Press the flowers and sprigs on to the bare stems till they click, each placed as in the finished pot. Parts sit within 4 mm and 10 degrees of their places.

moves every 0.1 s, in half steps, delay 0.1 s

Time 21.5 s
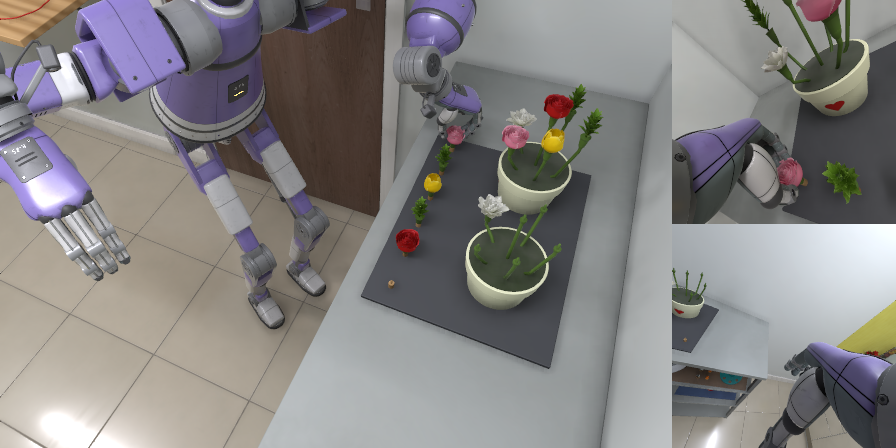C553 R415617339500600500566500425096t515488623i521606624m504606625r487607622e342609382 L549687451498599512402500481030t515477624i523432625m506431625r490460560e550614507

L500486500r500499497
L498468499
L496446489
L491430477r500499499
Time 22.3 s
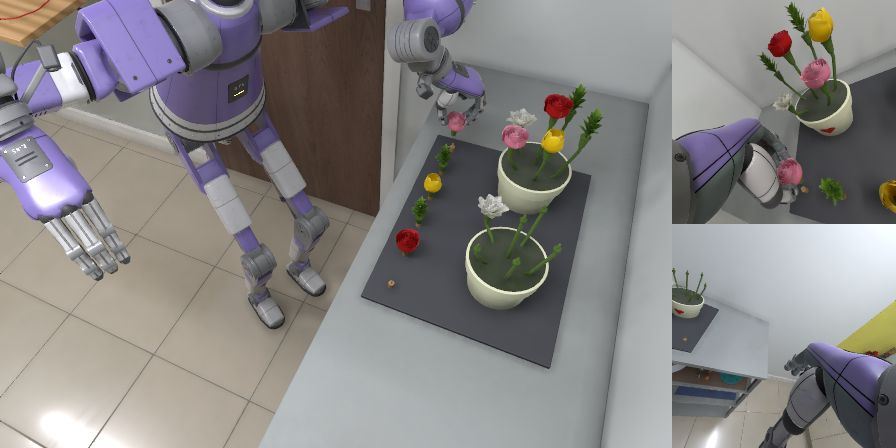C553 R415617339500600500566500425096t515488623i521606624m504606625r487607622e342609382 L545668440499599512401500485029t515475624i523432625m507432625r490458556e549606501

L482476453500508500500
L488486468500506500500
L493490478500504500500
L493492478499506502500
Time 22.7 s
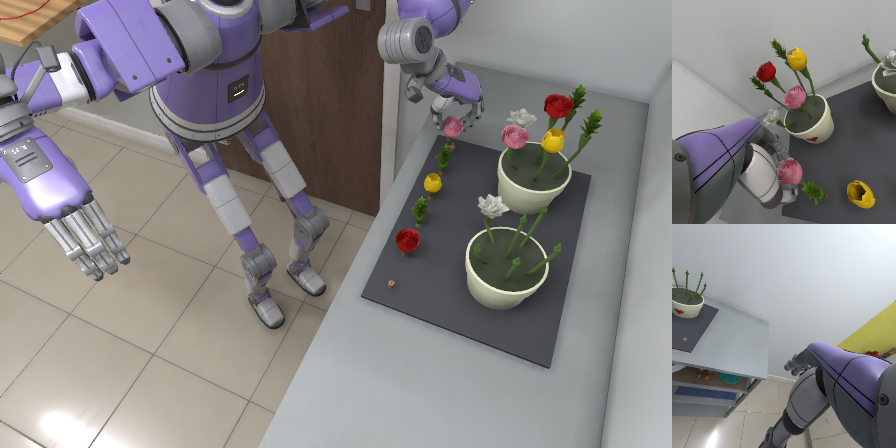C553 R415617339500600500566500425096t515488623i521606624m504606625r487607622e342609382 L542663431499599512400500491029t515475624i523432625m507432625r490458556e548600490

L489486464499508502500
L484480444500512500500e485472456
L483472425500516500500e474460438
L483466409498518499500t501488498i500507499m499506499r500499499e469462431
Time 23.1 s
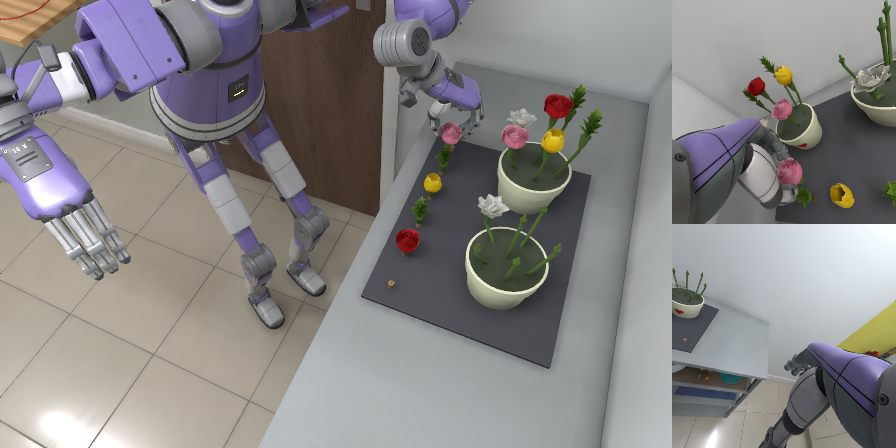C553 R415617339500600500566500425096t515488623i521606624m504606625r487607622e342609382 L539660422499599512400500498029t515475624i523432625m507432625r490458556e546598484

L487462402498520499500
L493464401500518500500
L499464397500520500500
L504466398498518499500
